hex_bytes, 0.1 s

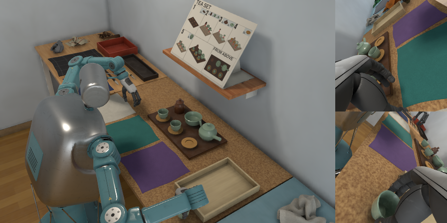R 67 1059 799, 1 100 0, -25 0 97, 48, tips 15 14 124, 21 76 125, 4 77 125. L -193 991 1452, -1 100 0, -80 -1 60, 55, tips 15 -12 124, 21 -82 126, 4 -83 125. Base. Camera 1098, 1 59 81, 100 -1 0

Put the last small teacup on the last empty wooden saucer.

800800800800800800A868008008008008008008008008008008008008008008006D6800800800800800800800800800800800800
